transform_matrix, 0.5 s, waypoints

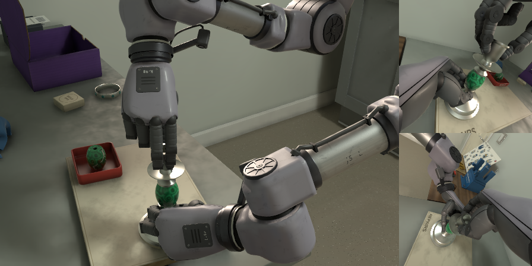R 586 -121 167, 0 0 -100, 50 86 0, 21, tips 15 28 124, 22 66 126, 5 64 125, -12 42 57, -27 39 53. L 590 -118 58, -18 -85 -50, -97 22 -2, 16, tips 15 -30 124, 21 -58 125, 5 -64 126, -12 -43 56, -28 -40 51. Base. Camera 870 392 562, -48 -71 -52, -83 56 0
right matrix: -0.865 0.502 -0.003 0.586 0.502 0.865 -0.001 -0.121 0.002 -0.002 -1.000 0.167; gripper: 0.021; thumb: 0.015 0.028 0.124; index: 0.022 0.066 0.126; middle: 0.005 0.064 0.125; ring: -0.012 0.042 0.057; little: -0.027 0.039 0.053
left matrix: -0.133 -0.974 -0.182 0.590 -0.484 0.224 -0.846 -0.118 0.865 -0.024 -0.502 0.058; gripper: 0.016; thumb: 0.015 -0.030 0.124; index: 0.021 -0.058 0.125; middle: 0.005 -0.064 0.126; ring: -0.012 -0.043 0.056; little: -0.028 -0.040 0.051
base: 0.000 0.000 0.000

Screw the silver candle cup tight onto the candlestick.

right matrix: -0.618 0.786 0.001 0.585 0.786 0.618 -0.002 -0.121 -0.002 -0.001 -1.000 0.167; gripper: 0.022; index: 0.022 0.067 0.125; middle: 0.005 0.065 0.125; ring: -0.012 0.041 0.057; little: -0.027 0.039 0.052
left matrix: -0.125 -0.974 -0.186 0.587 -0.487 0.224 -0.844 -0.117 0.864 -0.015 -0.503 0.054; gripper: 0.001; thumb: 0.019 -0.056 0.114; index: 0.020 -0.040 0.116; middle: 0.005 -0.054 0.123; little: -0.027 -0.039 0.051
